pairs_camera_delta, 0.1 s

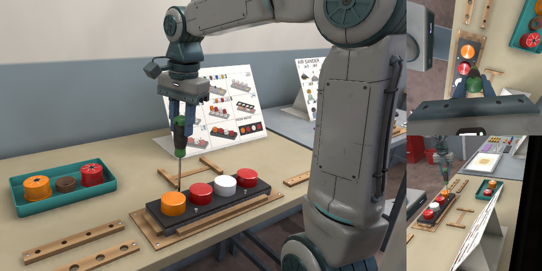R -50 -17 715, -6 91 41, -81 -29 52, 31. Base. Camera 1351, 6 -92 -40

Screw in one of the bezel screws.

position x=+0 y=+0 z=+1 rotation rx=+1.5 ry=-24.1 rz=-10.7 grip=-10 | base forward=+0 left=+0 turn_left=+0.0
